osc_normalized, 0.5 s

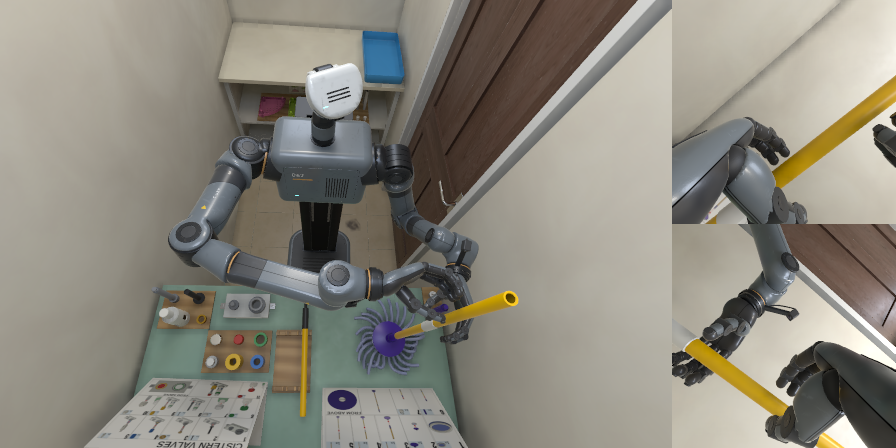R 509 258 1487, 61 79 0, -79 61 0, 36, tips 17 21 124, 26 73 125, 6 73 125, -15 73 121. L 527 290 1366, 57 -82 0, -82 -57 -2, 60, tips 17 -8 123, 27 -84 125, 6 -85 124, -16 -85 121. Base. Camera 616 6 2051, -44 5 -90, -1 100 6

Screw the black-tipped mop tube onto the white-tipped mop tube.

[0.005, -0.001, 0.279, 0.000, 0.000, 0.000, 0.25, 0.000, 0.000, 0.000, 0.000, 0.000, 0.000, 0.000, 0.000, 0.000, 0.000, 0.000, 0.000, 0.004, -0.004, 0.278, 0.000, 0.000, 0.000, -0.26, 0.000, 0.000, 0.000, 0.000, 0.000, 0.000, 0.000, 0.000, 0.000, 0.000, 0.000, 0.000, 0.000, 0.000, 0.000]
